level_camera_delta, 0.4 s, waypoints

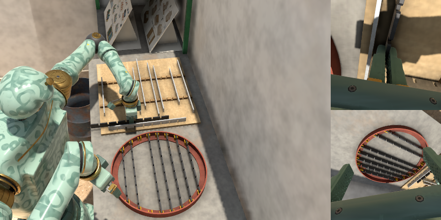R -158 865 501, 14 96 24, -80 -3 60, 110. L -118 1143 981, 0 100 0, -18 0 98, 5. Base. Camera 1176, 2 74 68, 100 -3 0

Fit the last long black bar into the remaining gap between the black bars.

R500500500 L504445492500501500495 B500500500
